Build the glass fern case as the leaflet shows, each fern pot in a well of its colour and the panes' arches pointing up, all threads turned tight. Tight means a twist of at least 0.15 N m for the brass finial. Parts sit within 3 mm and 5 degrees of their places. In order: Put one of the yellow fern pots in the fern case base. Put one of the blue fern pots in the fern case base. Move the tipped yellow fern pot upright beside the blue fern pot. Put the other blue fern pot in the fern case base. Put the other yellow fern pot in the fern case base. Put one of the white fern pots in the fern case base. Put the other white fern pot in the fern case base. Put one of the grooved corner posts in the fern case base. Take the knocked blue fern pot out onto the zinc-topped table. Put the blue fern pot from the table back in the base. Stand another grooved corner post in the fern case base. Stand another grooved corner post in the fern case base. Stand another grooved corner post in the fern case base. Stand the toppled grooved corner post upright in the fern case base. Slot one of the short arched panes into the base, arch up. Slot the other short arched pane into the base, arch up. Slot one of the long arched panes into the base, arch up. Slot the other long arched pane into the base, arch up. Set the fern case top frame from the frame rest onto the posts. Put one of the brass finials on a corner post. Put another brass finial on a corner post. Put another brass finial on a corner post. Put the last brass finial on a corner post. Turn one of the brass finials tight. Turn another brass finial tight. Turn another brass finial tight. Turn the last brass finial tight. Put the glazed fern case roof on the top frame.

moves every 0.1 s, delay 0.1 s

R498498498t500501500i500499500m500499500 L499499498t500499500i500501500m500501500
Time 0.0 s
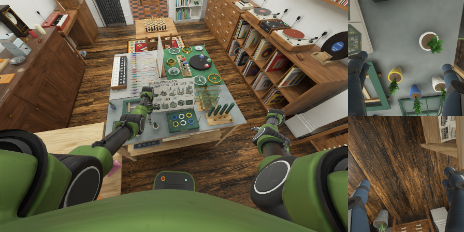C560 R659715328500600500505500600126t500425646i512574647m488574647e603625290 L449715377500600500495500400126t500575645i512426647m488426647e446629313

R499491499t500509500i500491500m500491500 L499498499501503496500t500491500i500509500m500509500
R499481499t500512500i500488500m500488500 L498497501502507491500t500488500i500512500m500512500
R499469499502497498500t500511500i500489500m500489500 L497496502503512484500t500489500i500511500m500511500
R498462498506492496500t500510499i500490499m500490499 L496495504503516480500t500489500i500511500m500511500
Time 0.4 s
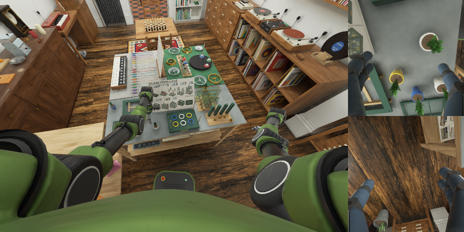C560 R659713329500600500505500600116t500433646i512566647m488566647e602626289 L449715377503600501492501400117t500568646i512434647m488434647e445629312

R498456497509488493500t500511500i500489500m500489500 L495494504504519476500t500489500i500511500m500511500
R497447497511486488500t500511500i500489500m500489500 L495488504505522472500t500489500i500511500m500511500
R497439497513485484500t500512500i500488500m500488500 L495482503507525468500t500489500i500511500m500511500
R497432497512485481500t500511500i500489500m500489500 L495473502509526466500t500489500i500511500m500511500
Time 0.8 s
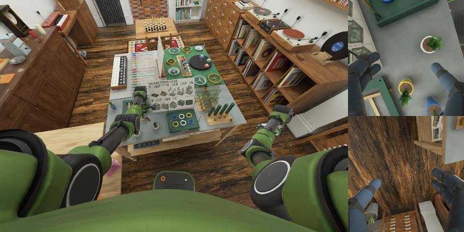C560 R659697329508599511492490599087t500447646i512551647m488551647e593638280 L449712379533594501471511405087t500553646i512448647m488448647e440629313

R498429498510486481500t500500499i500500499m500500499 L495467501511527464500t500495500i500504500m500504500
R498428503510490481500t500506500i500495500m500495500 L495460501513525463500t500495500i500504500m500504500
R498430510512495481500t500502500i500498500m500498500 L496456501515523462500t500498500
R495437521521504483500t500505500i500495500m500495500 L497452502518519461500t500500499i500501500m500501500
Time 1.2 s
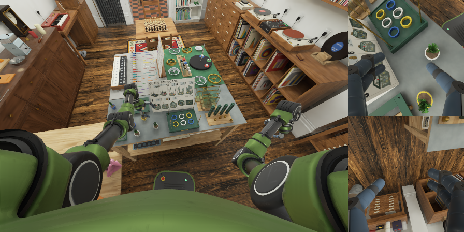C559 R659677329524594524476482595076t500453645i512546646m488546646e583645273 L449703380564577497455535418073t500545646i512455647m488455647e433627315

R491445529529512487500t500505500i500496500m500496500 L498453502519514463500t500491499i500508499m500508499
R486455533537519493500t500514498i500489499m500489499 L503471507516503482500t500498500i500502500m500502500
R482463532539523498500t500503500i500497500m500497500 L510493513511490506500t500493500i500505500m500505500
R479471527540525504500t500498500i500501500m500501500 L515507516508478524500t500501500i500499500m500499500
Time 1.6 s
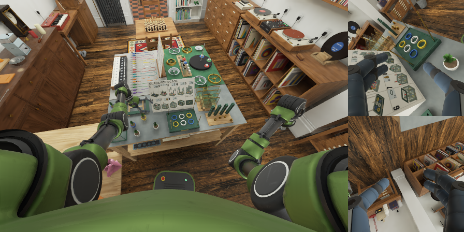C560 R657656339544576548483454587056t500464645i512537646m488537646e580647271 L449688382588547498462567436063t500540645i512460647m488460647e426626314

R477477522539526508500 L515505515508470531500t500501500
R475483516537527513500 L510494510510465530500i500499500m500499500
R471487510534528517500i500501500m500501500 L505482505512463526500
R467493505531529522500 L499468498515461521500
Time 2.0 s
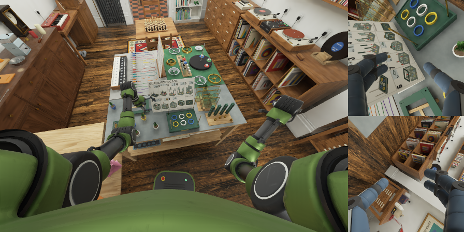C559 R649648347555556562512421560063t500459645i512540646m488540646e575650268 L453689388563572529463561430064t500540645i512460647m488460647e434639300

R463498500529529525500 L494457492517459516500
R459504496525529528500 L488447485518457509500
R456508492522528531500 L483442481517457503500
R451513488517527534500 L476441478516457497500
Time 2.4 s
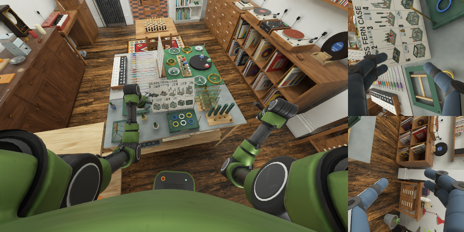C559 R637648348561553559550417523064t500459645i512540646m488540646e569652263 L450675387527572564485569429064t500541645i512460647m488460647e441649283

R447516485514527536500 L470444477514457491500
R443519482509526538500 L464453476511457486500
R440520479506525539500 L461462475508458481500
R438519477502522539500 L459473473504459478500
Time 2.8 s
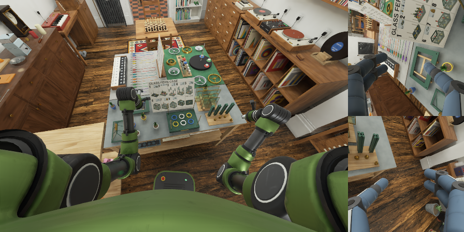C559 R619654344553568550582443490064t500459645i512540646m488540646e563654256 L440657380496560580525578443064t500541645i512460647m488460647e441653271

R438518475499520538500 L460482472501460475500
R440515475496518535500 L463492468498461473500
R444513475494515532500 L467500465496462472500
R453509478494512526500 L472506461493463471500
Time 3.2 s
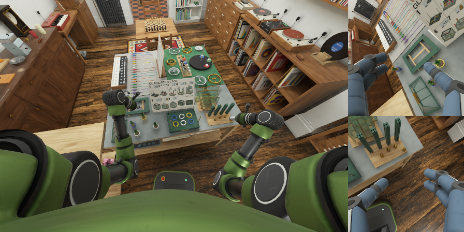C559 R599660335531587539593481470064t500459645i512540646m488540646e558656249 L426652370478563575568565466064t500541645i512460647m488460647e440654265

R464506482495509520500 L476510459491464471500
R478503489496505513500 L482514456489465470500
L488516454488466470500
L495517453487469470500
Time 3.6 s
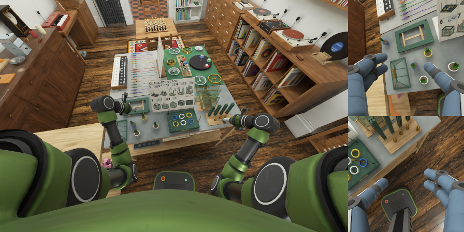C559 R587662330514594532592499461064t500459645i512540646m488540646e555656245 L419656357474578557594535495064t500541645i512460647m488460647e439655259

L499516455486472472500
L503514461487477476500
L504510470490482482500
L503506481494489489500
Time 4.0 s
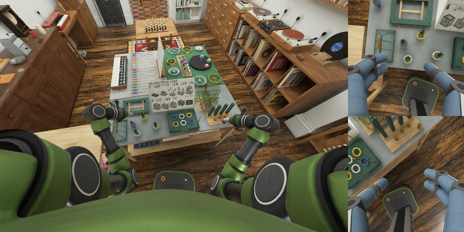C559 R586662330513594531592500461064t500459645i512540646m488540646e555656245 L418661343484591539598508520064t500541645i512460647m488460647e441656252

hold
L500500496499498498500
hold
L500499499
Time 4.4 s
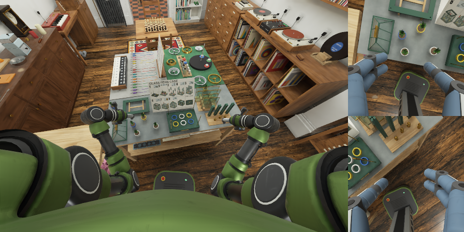C559 R586662330513594531592500461064t500459645i512540646m488540646e555656245 L419662339490594533596500529064t500541645i512460647m488460647e442656250

hold
hold
hold
R500499497 L500499498
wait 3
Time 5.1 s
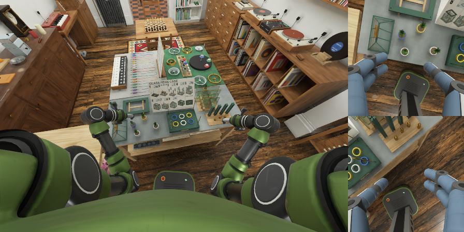C559 R586662330513594531592500461064t500459645i512540646m488540646e555656245 L419662338490594533596500529064t500541645i512460647m488460647e442656250

hold
B502501502
B511503508
B523506517
B536509526
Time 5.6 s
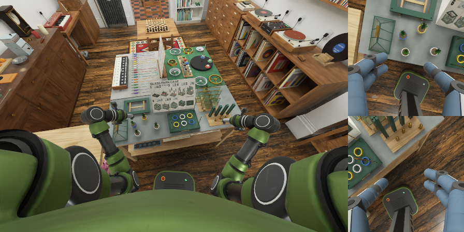C559 R586662331513594532592500461064t500459645i512540646m488540646e555656245 L419662339490594533596500529064t500541645i512460647m488460647e442656251

L498503506 B545512533
B552514537
B554515539
B552514538
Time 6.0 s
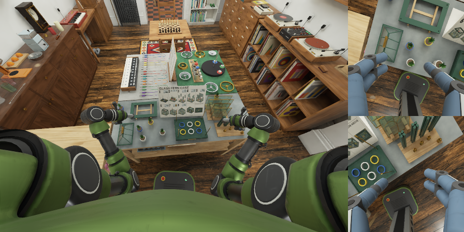C559 R586662330513594531592500461064t500459645i512540646m488540646e555656241 L419662339490594533596500529064t500541645i512460647m488460647e442656248

B546512535
B537510528
B525507520
B512503510
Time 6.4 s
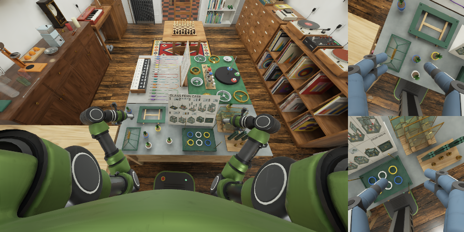C560 R586662328513594531592500461064t500459645i512540646m488540646e556656240 L419663337490594533596500529064t500541645i512460647m488460647e443656246

hold
R502499496
hold
hold
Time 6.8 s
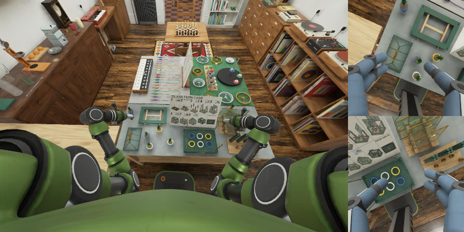C559 R586662329513594531592500461064t500459645i512540646m488540646e555656245 L419662338490594533596500529064t500541645i512460647m488460647e442656250

hold
hold
hold
hold
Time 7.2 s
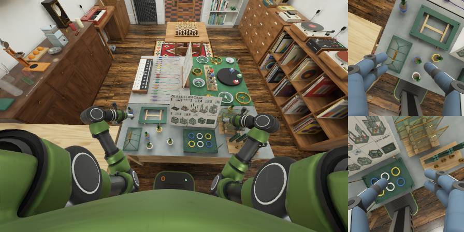C559 R586662330513594531592500461064t500459645i512540646m488540646e555656244 L419662338490594533596500529064t500541645i512460647m488460647e442656249

L500499496500500500500
hold
hold
hold
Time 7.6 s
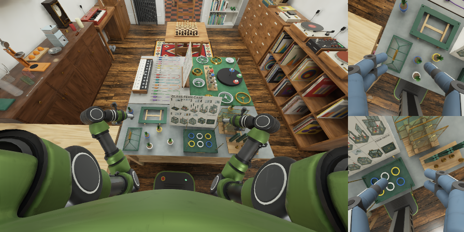C559 R586662330513594531592500461064t500459645i512540646m488540646e555656245 L419662338490594533596500529064t500541645i512460647m488460647e442656250

R505498508500504501500 L500498510501500500500
R511495517499509502500 L500496521
R520492529498516504500 L500493537503501499500
R526490539497521505500 L500492550503501498500
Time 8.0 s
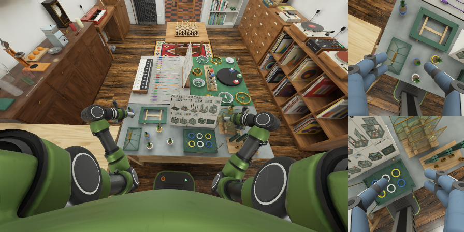C559 R588661333514594530590501456064t500459645i512540646m488540646e556656247 L419662342490594534596500529064t500541645i512460647m488460647e441656252

R531489548497525506500 L500490560504502498500
R534487553497527506500 L499489565504502498500
R535486555498528506500 L499489563505502498500
R535485555498528506500 L499489558505501498500
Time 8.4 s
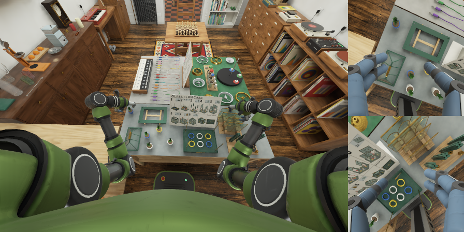C559 R598658349514597522574504433064t500459645i512540646m488540646e565653261 L419659362493593537596497527064t500541645i512460647m488460647e435654266

R536485554498528506500 L500490547504501499500
R536485554497529506500 L500492536503501499500
R536486554497529506500 L500495521
R536486555498529506500
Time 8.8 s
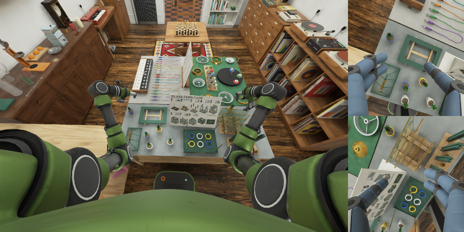C559 R610654367512598513548506412064t500459645i512540646m488540646e574646277 L419656378495591540596494526064t500541645i512460647m488460647e431649279

R536486555498529506500
R537486555498529506500
R537486554498529506500
R536486554498528506500
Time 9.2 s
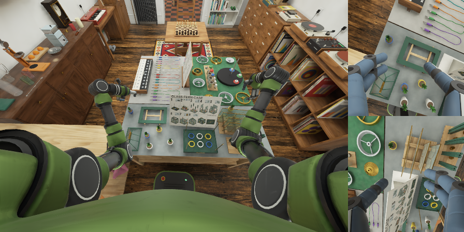C559 R621650383508599507520505402064t500459645i512540646m488540646e582634294 L419656379495591541596494526064t500541645i512460647m488460647e430649281

R534487551498527505500
R531487547498525505500
R525489538498520504500
R519491528499515502500
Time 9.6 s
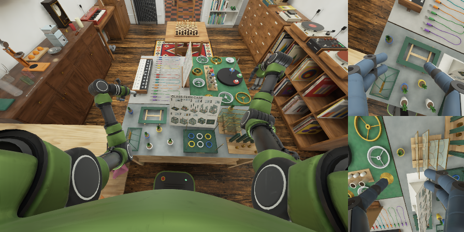C560 R632646401502600501488501401064t500459645i512540646m488540646e590616309 L419656379495591541596494526064t500541645i512460647m488460647e430649281

R511495516500509501500
hold
hold
hold
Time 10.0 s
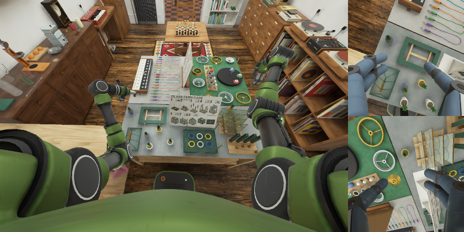C560 R637644408499600500474499403064t500459645i512540646m488540646e593603316 L419656379495591541596494526064t500541645i512460647m488460647e430649280

hold
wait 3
R499498498
R498498498
hold
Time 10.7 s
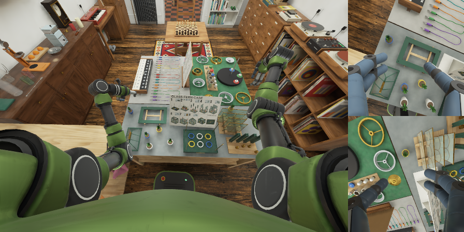C560 R637644409500600500474500403064t500459645i512540646m488540646e593604316 L419656379495591541596494526064t500541645i512460647m488460647e430649280

hold
hold
hold
R500501498 L499502499
R500505498e500502502 L499505499e500506502
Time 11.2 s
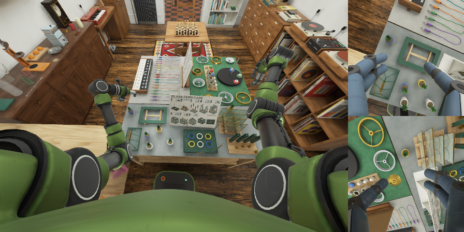C560 R637644409500600500474500403064t500459645i512540646m488540646e593604316 L419656379495591541596494526064t500541645i512460647m488460647e430649280

R499511498e500508502 L499511499e500511502
R499516498e500515502 L500517499e500518502
R499521499e500519502 L500521499e500522502
R499526499e500522502 L500527499e500525501
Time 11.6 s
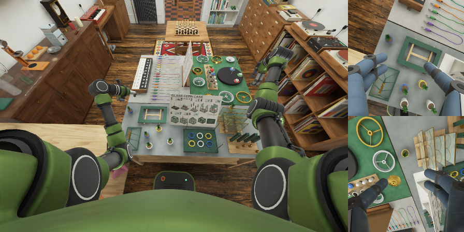C559 R637644409500600500474500403064t500459645i512540646m488540646e593603316 L419656379495591541596494526064t500541645i512460647m488460647e430648281

R499531499e500524502 L499531499e501527499
R499530498e500524501 L499531499e501527499
R499528498e500524501 L499529498e500526500
R499524498e500523502 L500525498e500526501
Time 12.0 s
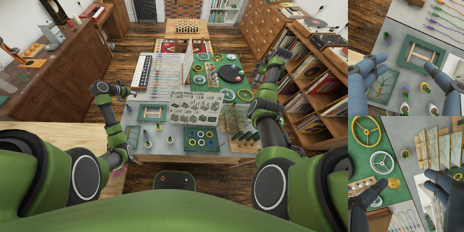C560 R637646409500600500474500403064t500459645i512540646m488540646e593604316 L419657379495591541596494526064t500541645i512460647m488460647e430649280

R499524498e500523502 L500525498e500526502
R499525498e500523502 L500525499e500526502
R499525499e500522502 L499525499e500526502
R500526499e500523502 L499526499e500526502
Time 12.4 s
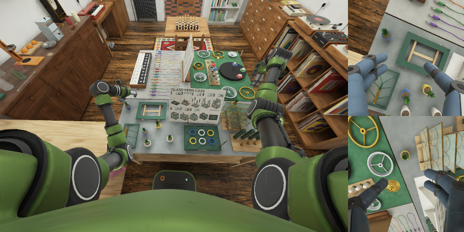C560 R637646409500600500474500403064t500459645i512540646m488540646e593603316 L419657379495591541596494526064t500541645i512460647m488460647e431648280

R500525499e500523502 L499526499e500526502
R499526498e500524502 L499527499e500527501
R499525498e500524502 L500526499e500526501
R499525498e500523502 L500525499e500526502
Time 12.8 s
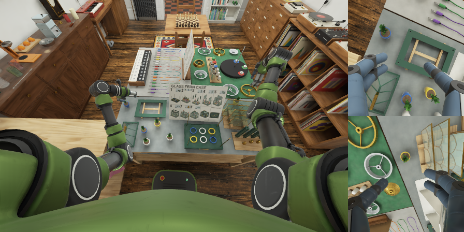C560 R637646409500600500474500403064t500459645i512540646m488540646e593603316 L419658379495591541596494526064t500541645i512460647m488460647e431648280

R499524498e500523502 L500524499e500526502
R499525499e500523502 L499526499e500526501
R499525499e500523502 L499526499e500526501
R499524499e500523502 L499525499e500526501
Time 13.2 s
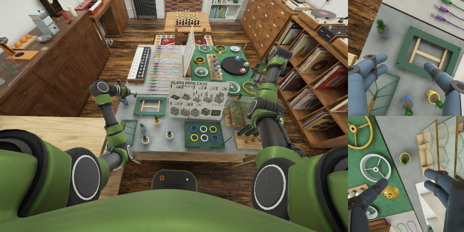C560 R637646409500600500474500403064t500459645i512540646m488540646e593603316 L419657379495591541596494526064t500541645i512460647m488460647e431648280

R499524498e500523502 L499525499e500526501
R499524498e500523502 L500524499e500525502
R500525498e500523502 L500525499e500525501
R500524498e500522502 L500525499e500526501
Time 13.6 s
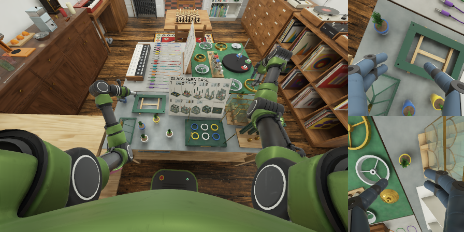C560 R637646409500600500474500403064t500459645i512540646m488540646e593603316 L419657379495591541596494526064t500541645i512460647m488460647e431648280

R500525499e500523502 L499526499e500526501
R499525499e500523502 L499526499e500526501
R499525499e500523502 L499526499e500526501
R499524498e500523502 L500525499e500526501
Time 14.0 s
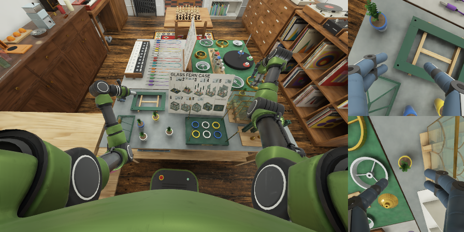C560 R637646409500600500474500403064t500459645i512540646m488540646e593603316 L419657379495591541596494526064t500541645i512460647m488460647e431648280

R499525498e500524502 L500525499e500526501
R499524498e500523502 L500524499e500526502
R499521499e500522502 L499521499e499525503
R499515499e500518503 L499516499e499522504
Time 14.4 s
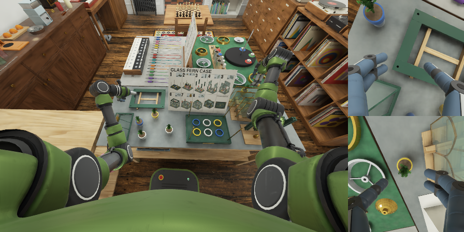C560 R637646409500600500474500403064t500459645i512540646m488540646e593603316 L419657379495591541596494526064t500541645i512460647m488460647e431648280

R499509499e500512502 L499510499e499515503
hold
hold
hold
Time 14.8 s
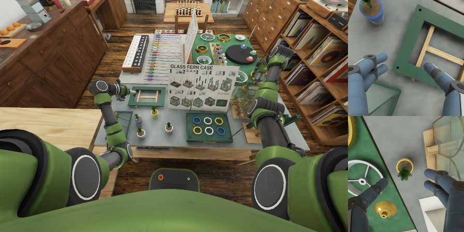C560 R637644409500600500474500403064t500459645i512540646m488540646e593603316 L419655379495591541596494526064t500541645i512460647m488460647e430649281

hold
R499508501
R499517503
R499529503
R499537502
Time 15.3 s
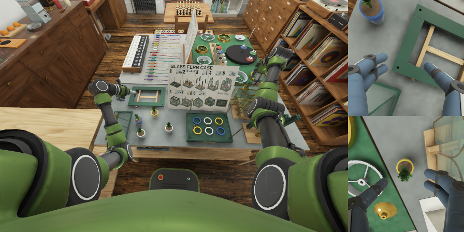C560 R637646409500600500474500403064t500459645i512540646m488540646e593603316 L419656379495591541596494526064t500541645i512460647m488460647e430649281

R499540500
R499538499
R499531498
R499524498
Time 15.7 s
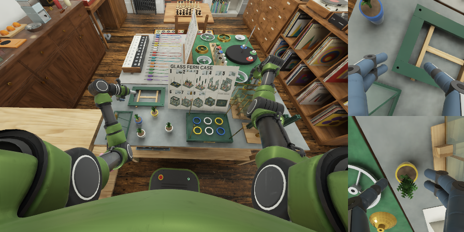C560 R637659410499600500475500403064t500459645i512540646m488540646e592603316 L419656379495591541596494526064t500541645i512460647m488460647e430649281

R499514498
hold
hold
hold
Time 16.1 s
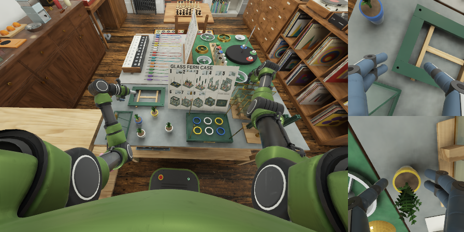C560 R637665410500600500474500403064t500459645i512540646m488540646e592604316 L419656379495591541596494526064t500541645i512460647m488460647e430649281

hold
Rt500508500i500492500m500492500
Rt500512500i500488500m500488500
Rt500512500i500488500m500488500
Rt500511500i500488500m500488500
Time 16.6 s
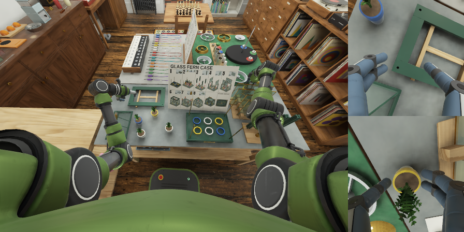C560 R637665410500600500474500403053t500465645i512534647m488534647e592604316 L419656379495591541596494526064t500541645i512460647m488460647e430649281

Rt500503500i500498500m500498500
Rt500506498i500497499m500496499
Rt500510497i500494498m500493498
Ri500493498m500492498
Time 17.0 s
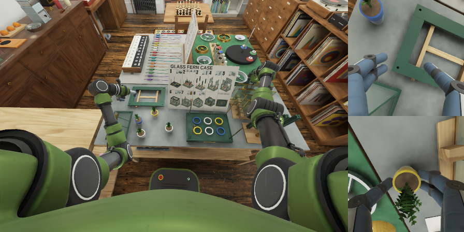C560 R637665410500600500474500403041t500471645i512529647m488529647e592604316 L419656379495591541596494526064t500541645i512460647m488460647e430649281

Rt500511497i500491498m500490498
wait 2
R499497498 L500498499
R499491498e500488503 L500492499e500493501
R499483498e500479503 L500484499e500484501
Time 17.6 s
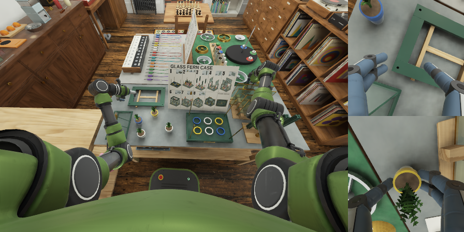C560 R637665410500600500474500403040t500472645i512529646m488529647e592604316 L419656379495591541596494526064t500541645i512460647m488460647e430649281

R500473499e500470503 L499474499e500475501
R499466498e500469502 L499467499e499471503
R499464498e500469502 L499465499e499470504
R499467498e500469502 L499468499e499471503
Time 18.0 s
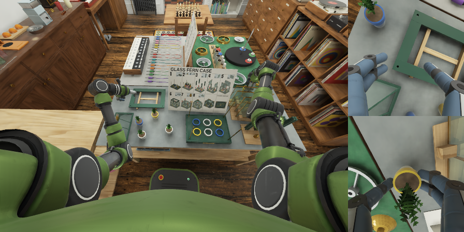C560 R637665410500600500474500403040t500472645i512529646m488529647e592604316 L419655379495591541596494526064t500541645i512460647m488460647e430649281

R499470498e500468502 L500471499e500472502
R499470498e500468502 L500471499e500472501
R499470498e500467502 L500471499e500471501
R499471498e500467502 L499472499e500471500
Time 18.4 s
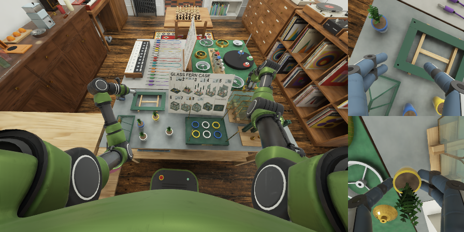C560 R637664410500600500474500403040t500472645i512529646m488529647e592604316 L419654379495591541596494526064t500541645i512460647m488460647e430648281

R499475498e500466503 L499477499e501472498
R499482498e500473503 L499484499e501479498
Re500483503 Le501489499
hold
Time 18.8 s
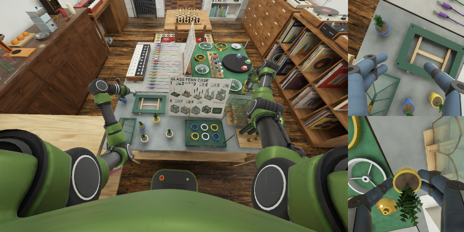C560 R637665410500600500474500403040t500472645i512529646m488529647e592603316 L419655379495591541596494526064t500541645i512460647m488460647e430648281

hold
hold
hold
R499498498
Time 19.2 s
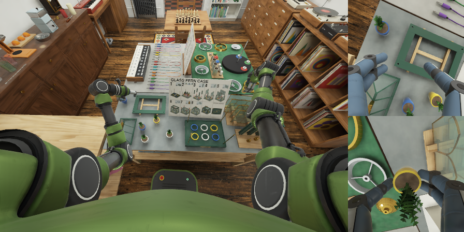C560 R637666410500600500474500403040t500472645i512529646m488529647e592604316 L419656379495591541596494526064t500541645i512460647m488460647e430649281

R499497498
R497488500
R493476502
R488460505
R483449505
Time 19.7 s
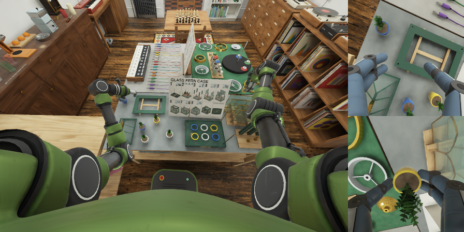C560 R636663410500600500474500403040t500472645i512529646m488529647e592604316 L419656379495591541596494526064t500541645i512460647m488460647e430649281

R477440504499499500500
R471437502499498500500
R466437497499496500500
R462439492500495499500
